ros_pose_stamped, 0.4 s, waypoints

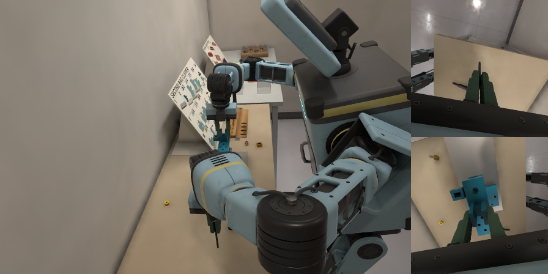R 385 -172 253, 0 0 -100, -100 0 0, 27. L 368 271 220, 0 0 -100, 100 0 0, 5. Base. Camera 243 826 851, 18 -84 -52, -98 -15 -11
right_pose: {position: {x: 0.3849, y: -0.1717, z: 0.2528}, orientation: {x: 0.708, y: -0.706, z: 0.002, w: 0.001}}
right_gripper: {position: 0.0271}
left_pose: {position: {x: 0.3675, y: 0.2707, z: 0.2200}, orientation: {x: -0.709, y: -0.705, z: 0.003, w: 0.000}}
left_gripper: {position: 0.0045}
base: {forward: 0.0000, left: 0.0000, turn_left: 0.000}

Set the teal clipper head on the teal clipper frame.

right_pose: {position: {x: 0.3837, y: -0.1715, z: 0.2490}, orientation: {x: 0.708, y: -0.706, z: 0.002, w: 0.001}}
right_gripper: {position: 0.0004}
left_pose: {position: {x: 0.3670, y: 0.2704, z: 0.2202}, orientation: {x: -0.709, y: -0.705, z: 0.002, w: 0.000}}
left_gripper: {position: 0.0003}
base: {forward: 0.0000, left: -0.0001, turn_left: 0.000}
